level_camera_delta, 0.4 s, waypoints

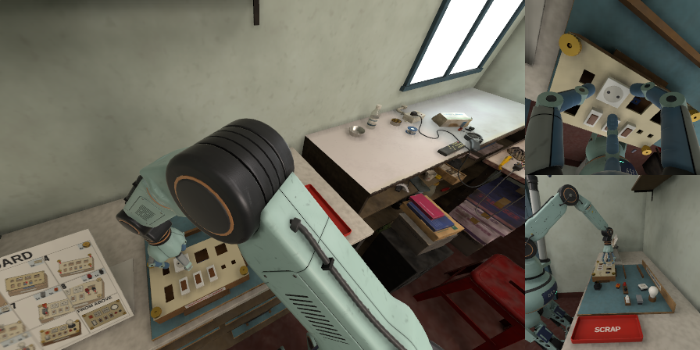R -261 632 272, 2 100 2, 90 -3 44, 58, tips 0 -37 147, 32 19 146, -32 18 147. Base. Camera 732, 0 70 71, 100 0 0

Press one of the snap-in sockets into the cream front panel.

R501501501499500501472t500514499i487492499m513492499 B500500500
